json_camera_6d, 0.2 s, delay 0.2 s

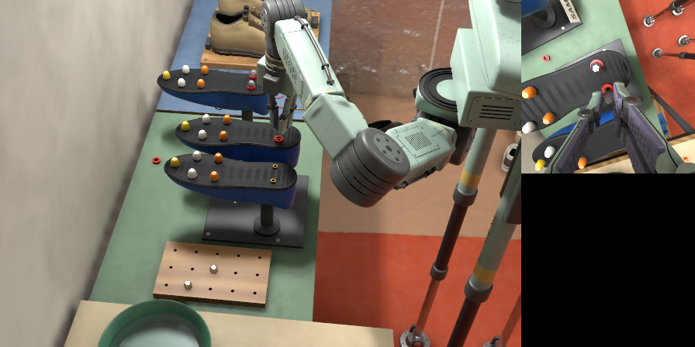R 40 -109 1375, 0 72 69, 86 35 -36, 14. Base. Camera 1869, 0 -71 -70
{"arm": {"position": [0.040, -0.109, 1.375], "rotation": [0.506, -0.597, 0.622, 0.862, 0.355, -0.362], "gripper": 0.014}, "base": [0.000, 0.000, 0.000]}

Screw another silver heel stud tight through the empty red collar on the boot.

{"arm": {"position": [0.040, -0.094, 1.390], "rotation": [0.507, -0.597, 0.621, 0.862, 0.356, -0.362], "gripper": 0.000}, "base": [0.000, 0.000, 0.000]}
